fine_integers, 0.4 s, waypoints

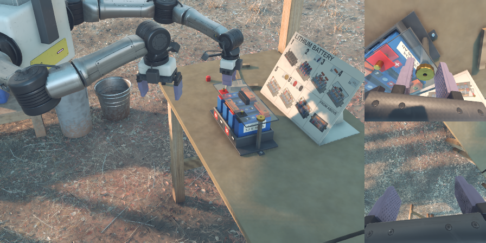R 597 -154 1218, 5 6 -100, 100 6 5, 94. L 663 345 999, -1 0 -100, 4 100 0, 38. Base. Camera 1042 -1074 1843, -31 75 -58, 93 37 -3
59707,-15448,121831,-21491,-22838,-1193,9400,66284,34473,99859,-558,-31352,34,3791,0,0,0

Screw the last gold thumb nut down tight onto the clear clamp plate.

59706,-15445,121820,-21489,-22838,-1192,9400,66285,34488,99870,8949,-30064,59,3791,-2,2,0
